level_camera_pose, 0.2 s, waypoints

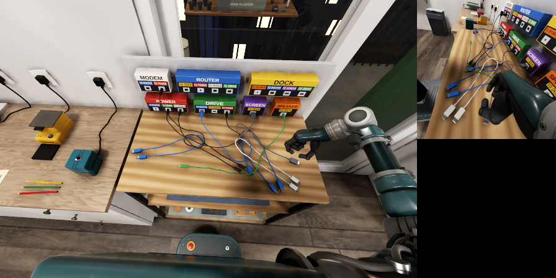R 328 584 296, -21 90 -37, -87 1 50, 8, tips 18 30 106, 18 63 107, 7 44 74, -10 40 66, -22 39 60. Base. Head 3 57. Camera 665, 0 84 54, 100 0 0
R582646324479590463413501550008t500500500i500500500m500500500r500500500l500500500 B500500500 E500500

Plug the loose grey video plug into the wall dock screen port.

R582647323486591460406501535008l501500499 E499500
